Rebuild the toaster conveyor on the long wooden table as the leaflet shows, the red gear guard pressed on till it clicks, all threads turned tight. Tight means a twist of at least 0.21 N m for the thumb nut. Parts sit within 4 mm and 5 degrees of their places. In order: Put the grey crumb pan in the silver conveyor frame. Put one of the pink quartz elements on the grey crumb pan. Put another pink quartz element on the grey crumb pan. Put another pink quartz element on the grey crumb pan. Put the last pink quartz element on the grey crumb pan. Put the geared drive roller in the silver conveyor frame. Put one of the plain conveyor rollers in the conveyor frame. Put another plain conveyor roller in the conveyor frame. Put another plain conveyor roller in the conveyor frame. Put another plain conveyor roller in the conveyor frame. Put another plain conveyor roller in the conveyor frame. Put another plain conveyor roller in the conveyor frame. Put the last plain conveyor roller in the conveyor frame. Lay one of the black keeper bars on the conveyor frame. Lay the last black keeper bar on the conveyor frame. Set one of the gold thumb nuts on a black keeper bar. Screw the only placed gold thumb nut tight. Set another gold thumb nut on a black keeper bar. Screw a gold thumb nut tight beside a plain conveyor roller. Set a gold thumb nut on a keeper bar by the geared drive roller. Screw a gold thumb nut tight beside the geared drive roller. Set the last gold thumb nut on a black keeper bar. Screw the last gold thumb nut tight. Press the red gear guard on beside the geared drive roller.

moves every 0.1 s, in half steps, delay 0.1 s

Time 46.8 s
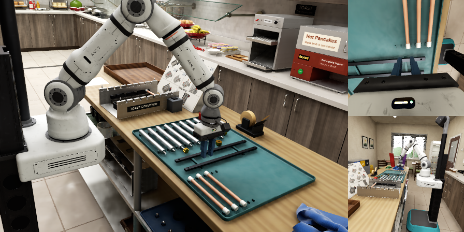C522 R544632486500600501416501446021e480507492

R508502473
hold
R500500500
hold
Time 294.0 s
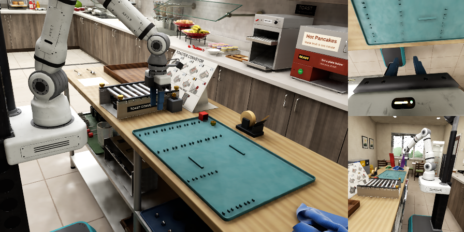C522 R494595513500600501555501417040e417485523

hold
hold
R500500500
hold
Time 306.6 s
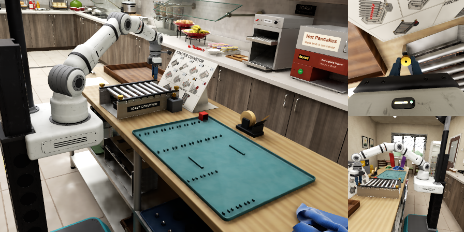C522 R480620696500600501525501403027e442533616

R499502497500630500500
R501502498500632500500
R501502498500632500500
R502502496500630500500
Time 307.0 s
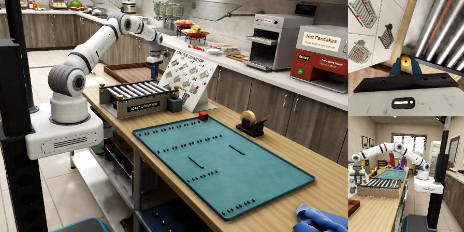C522 R480620697500600500431500427027e442534616

R502502496500630500500
R500502496500630500500
R500502496500622500500
R500502496500582500500
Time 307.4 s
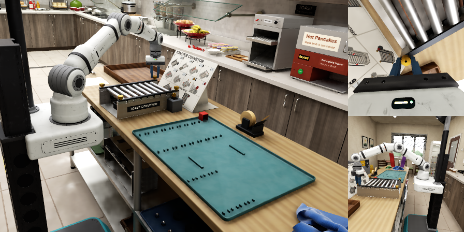C522 R480620697500600500400500496027e442534616

R500502496500536500510
hold
hold
hold
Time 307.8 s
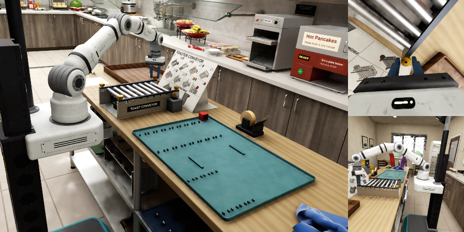C522 R480620696500600500402500521037e443534616

R498498499500492500500
R498498499500450500500
R499498497500404500500
R498500499500378500500
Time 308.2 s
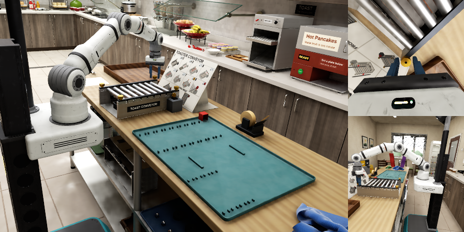C522 R480620696500600500400500500037e442534616

R498500499500372500500
R500500500500372500500
R500498500498370499500
R501498498498370499500
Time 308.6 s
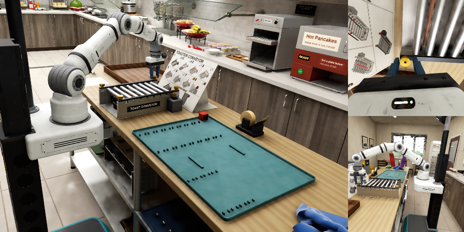C522 R480620696500600501436500423037e442533616

R500500500500370500500
R500500500500372500500
R500500500500372500500
R498500499500372500500
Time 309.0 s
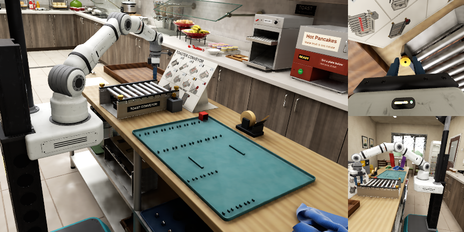C522 R480620696500600500521500402037e442534616

R500498500500372500500
R500498500500372500500
R500500500498370499500
R498500499498370499500
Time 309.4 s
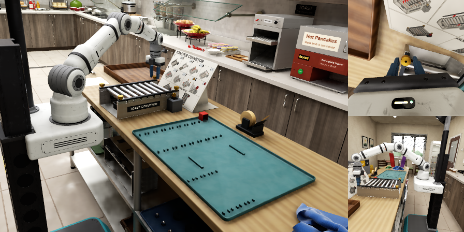C522 R480620696500600500589501455037e442534616

R500500500500372500500
R500500500500372500500
R501500498500372500500
R500500500500370500500
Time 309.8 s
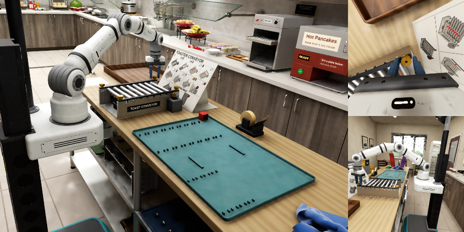C522 R480620696500600500591500541037e443534616

R500498500500370500500
R500498500500372500500
R498500499500372500500
R498500499500372500500
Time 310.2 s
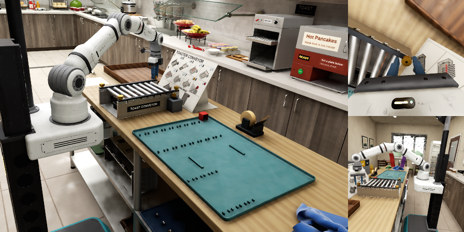C522 R480620696500600500525500597037e443534616

R500500500500370500500
R500498500500370500500
R500500500500380500500
R500500500500422500500
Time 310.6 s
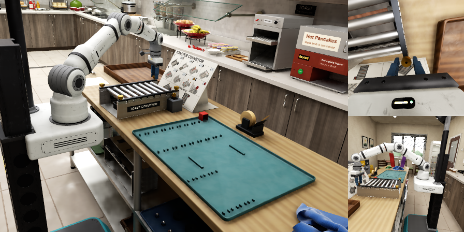C522 R480620696500600500433500574037e442534616

R500500500502466501500
hold
hold
hold
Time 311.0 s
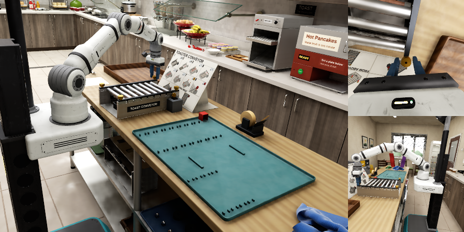C522 R480620696499600500422499563037e443534616

R500498500500502500464
hold
hold
hold
hold
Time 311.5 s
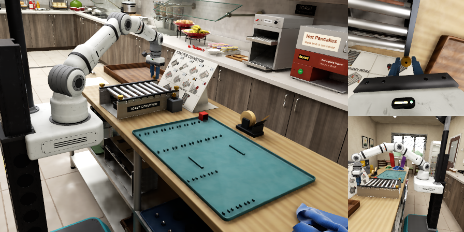C522 R480620696499600501423499564027e443534616

hold
R501500498500526500500
R501500498500574500500
R501500498500612500500
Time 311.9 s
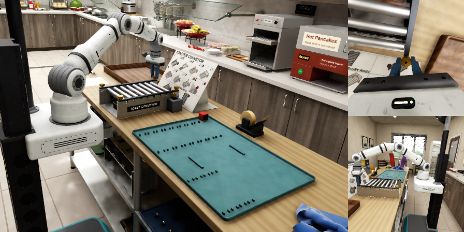C522 R480620696499600501426499568027e442534616

R501500498500626500500
R501500498500630500500
R502500496500630500500
R502500496500630500500
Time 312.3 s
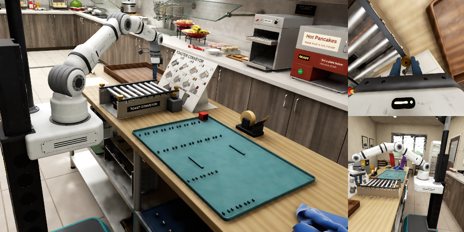C522 R480620697500600501510499600027e442534616

R502500496499630502500
R500500496499630502500
R501500494500630500500
R501500494498630499500
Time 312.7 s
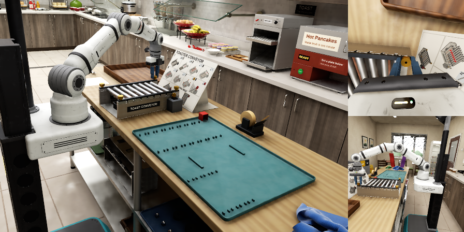C522 R480620697500600501577500564027e442534616

R499500493499630502500
R499500493499630502500
R499500493499630502500
R498500495497630501500
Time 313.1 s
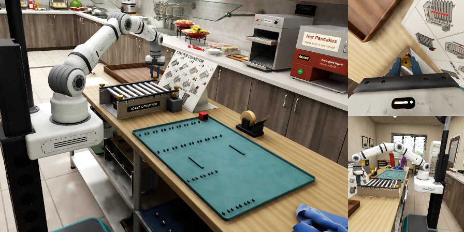C522 R480620697500600501595500469027e442534616

R496500494499630502500
R496500494499630502500
R496500494499630502500
R495500496499630502500
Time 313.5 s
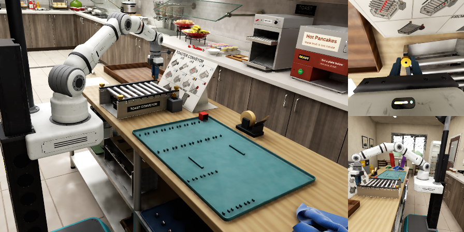C522 R481620697501600501546500411027e442534616

R495500496499630502500
R495500496501630503500
R495500498501630503500
R496500498501630503500
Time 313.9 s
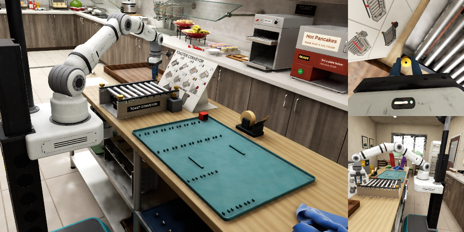C522 R481620696500600500459500409026e442534616

R496500498500630500500
R496500498500630500500
R496500498500628500500
R498500499500602500500
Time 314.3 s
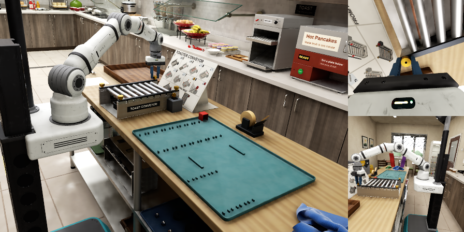C522 R480620696500600500403500475026e442534616

R498500499500554500500
R498500499500516500510
R498500499500502500500
hold
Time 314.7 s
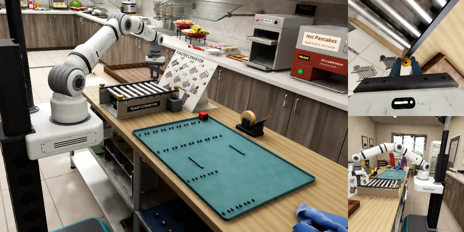C522 R480620696500600500402500521026e442534616

hold
R500500500500474500500
R500500500500426500500
R500500500500388500500
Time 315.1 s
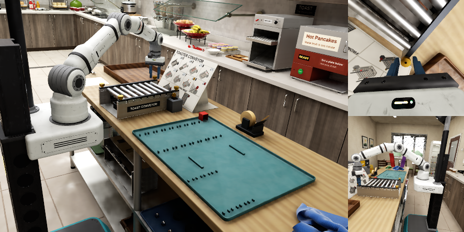C522 R480620696500600500401500516036e442534616

R500498500500372500500
R500498500500370500500
R500498500500370500500
R501500498500372500500
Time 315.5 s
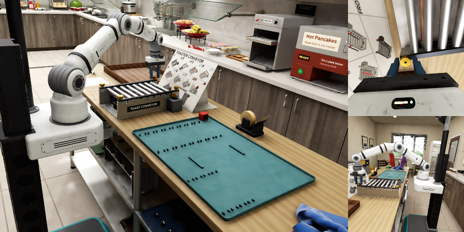C522 R480620696500600500429500430036e442534616

R501500498500372500500
R500500500500372500500
R498498499500372500500
R498500499500372500500
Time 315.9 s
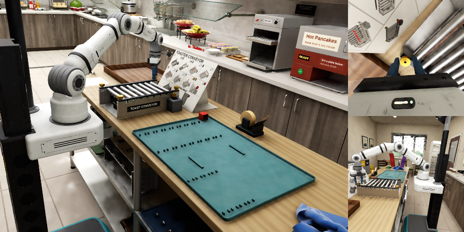C522 R480620696500600501498501400036e442534616

R500500500498370499500
R500500500498370499500
R500500500500370500500
R498498499500372500500
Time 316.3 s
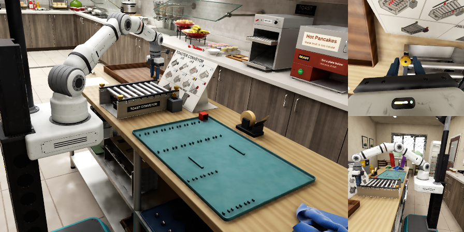C522 R480620696500600500577500436036e442534616

R501498498500372500500
R500500500498372499500
R500500500500372500500
R500500500500370500500
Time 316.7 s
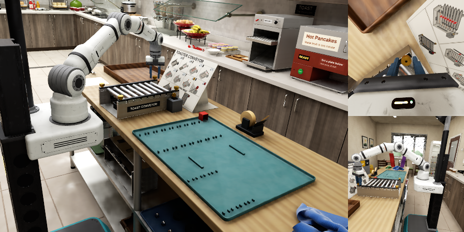C522 R480620696500600500598500520036e442534616

R500498500500370500500
R500500500500372500500
R500500500500372500500
R500500500500372500500
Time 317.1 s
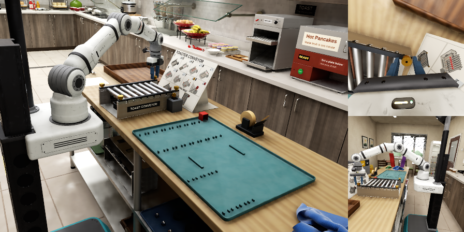C522 R480620696499600500546500589036e443534616

R500498500501370498500
R498500499500370500500
R498500499500372500500
R500500500500398500500
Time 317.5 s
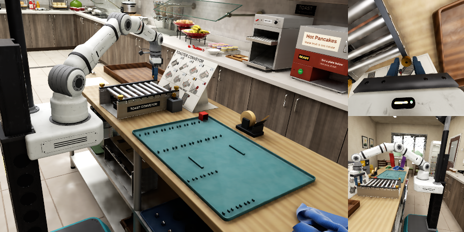C522 R480620696500600500459500591036e442534616

R500498500500446500500
R500498500500484500500
hold
R500500500
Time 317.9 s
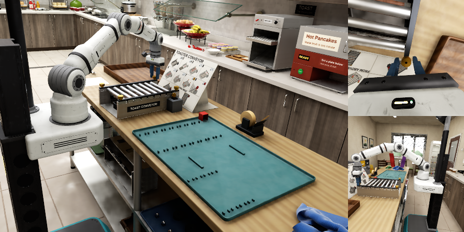C522 R480620696500600500423500563036e442534616

R500500500500500500464
hold
hold
hold
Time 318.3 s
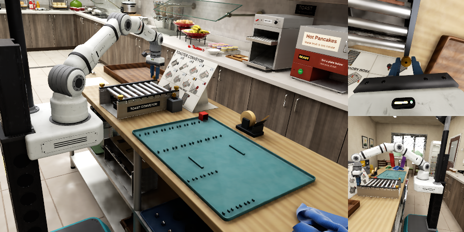C522 R480620696500600500423500563027e442534616

hold
hold
R501500498500508500500
R501500498500550500500
R501500498500596500500
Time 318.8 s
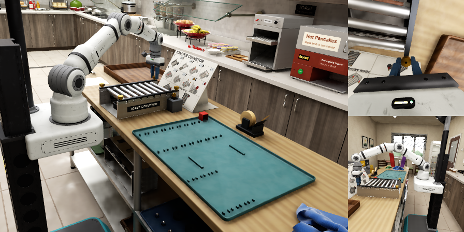C522 R480620696500600500425500567027e442534616

R501500498500624500500
R501500498500630500500
R501500498500630500500
R502500496500630500500
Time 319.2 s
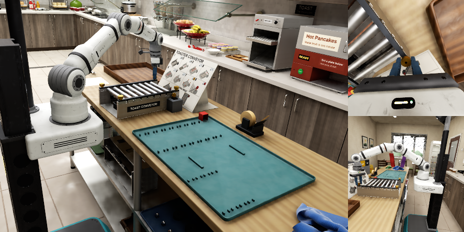C522 R480620697500600500499500600027e442534616

R502500496500630500500
R502500496500630500500
R500500496500630500500
R501500494500630500500
